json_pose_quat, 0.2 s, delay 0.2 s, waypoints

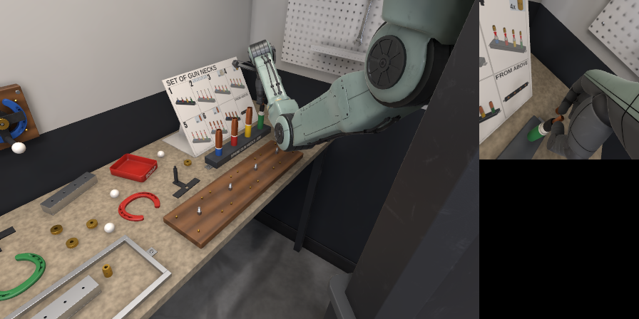R 807 43 147, 1 0 -100, 83 -56 0, 6, tips 23 38 129, 24 75 131, 8 53 90, -13 48 79. Base. Camera -289 299 644, 81 -13 -57, -12 -99 5
{"arm": {"position": [0.807, 0.043, 0.147], "rotation": [0.001, 0.884, 0.467, 0.002], "gripper": 0.006, "thumb": [0.023, 0.038, 0.129], "index": [0.024, 0.075, 0.131], "middle": [0.008, 0.053, 0.090], "ring": [-0.013, 0.048, 0.079]}, "base": [0.000, 0.000, 0.000]}

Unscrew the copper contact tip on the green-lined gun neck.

{"arm": {"rotation": [-0.001, 0.883, 0.469, 0.002], "gripper": 0.000, "thumb": [0.023, 0.044, 0.129], "index": [0.025, 0.067, 0.131], "middle": [0.008, 0.053, 0.089], "ring": [-0.013, 0.048, 0.080]}}
